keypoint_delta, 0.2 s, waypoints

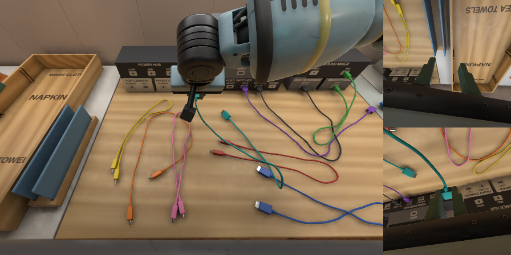R 12 308 346, 0 87 50, -100 0 0, 19. L -389 193 250, 7 96 26, -96 0 26, 45. Base. Head 0 53. Camera 428, 0 80 60, 100 0 0

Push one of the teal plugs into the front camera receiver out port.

R500500499482499501519499501 L500500499 B516527500 E500499
